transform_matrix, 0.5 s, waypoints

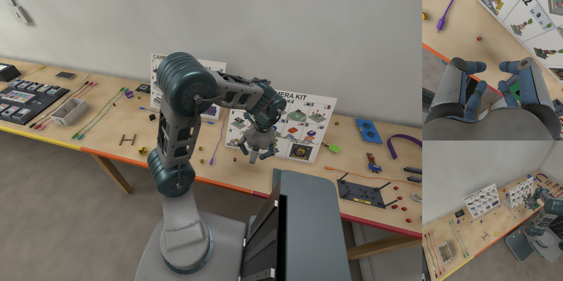R -93 -371 116, 0 0 -100, -100 9 0, 44, tips 0 -31 157, 32 0 157, 0 31 157, -32 0 157. Base. Head -74 50. Camera -40 89 720, 17 -61 -77, -96 -27 0
matrix: -0.086 -0.996 -0.002 -0.093 -0.996 0.086 0.000 -0.371 0.001 0.002 -1.000 0.116; gripper: 0.044; thumb: 0.000 -0.031 0.157; index: 0.032 0.000 0.157; middle: 0.000 0.031 0.157; ring: -0.032 0.000 0.157
base: 0.000 0.000 0.000
head: -1.299 0.878

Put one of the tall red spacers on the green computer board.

matrix: 0.247 -0.969 0.002 -0.039 -0.969 -0.247 0.000 -0.382 0.001 -0.001 -1.000 0.067; middle: 0.000 0.032 0.157; ring: -0.031 0.000 0.157
